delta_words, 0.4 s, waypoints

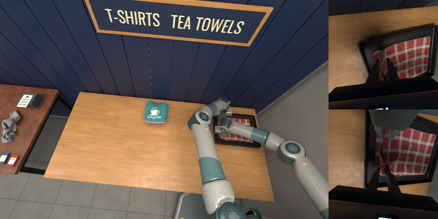R 506 1133 379, 30 95 4, 95 -29 -15, 24. L 517 1132 503, 28 95 -10, 95 -29 -14, 24. Base. Camera 1970, 3 88 47, 100 -4 0

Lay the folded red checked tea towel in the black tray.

R left 29 up 5 away 3 tipaway 1 tipleft 7 L left 29 up 5 away 2 tipleft 8 B500500500
